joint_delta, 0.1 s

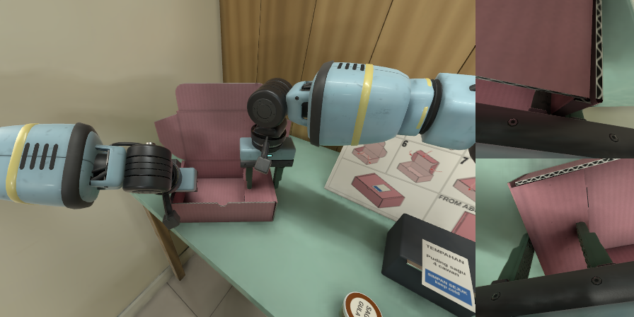R joints 139 16 -107 82 105 -80 61, 575 -63 62, 4 0 -100, -1 100 0, 54. L joints 136 35 -112 112 56 -67 89, 597 145 28, 60 0 -80, -1 100 -1, 9. Torso joints 315. Base. Head 0 38. Camera 229 0 408, 79 0 -62, 0 -100 0

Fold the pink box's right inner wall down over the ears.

R484502495505486514499492 L500501501501497501503491 B500500500
